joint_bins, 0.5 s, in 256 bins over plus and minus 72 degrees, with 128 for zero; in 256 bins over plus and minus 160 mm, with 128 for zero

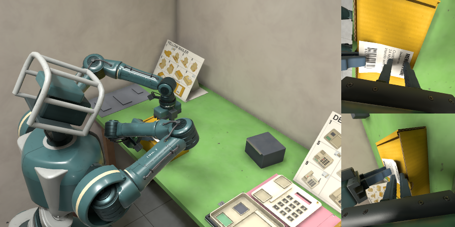R joints 107 1 -102 120 -129 100 30, 413 49 911, 83 -1 -56, -56 1 -83, 9. L joints 117 15 -115 81 119 -79 148, 497 48 908, 0 0 -100, 100 0 0, 28. Torso joints 256. Base. Camera -251 -874 1816, 52 63 -57, 77 -64 0

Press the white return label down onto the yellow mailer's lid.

140 145 139 136 154 119 111 70 132 130 128 135 124 132 133 66 128 128 128 128
